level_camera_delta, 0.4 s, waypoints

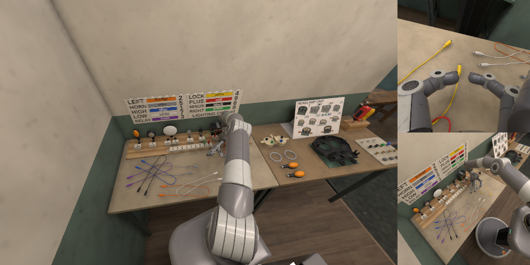R 190 821 582, -2 55 -84, -97 -23 -12, 16, tips 0 -21 158, 30 125 157, 0 18 160, -30 125 156. Base. Camera 890, 0 71 70, 100 0 0

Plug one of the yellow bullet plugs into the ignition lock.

R505525488493500492499t500499500i500501499m500500500r500501500 B500500500
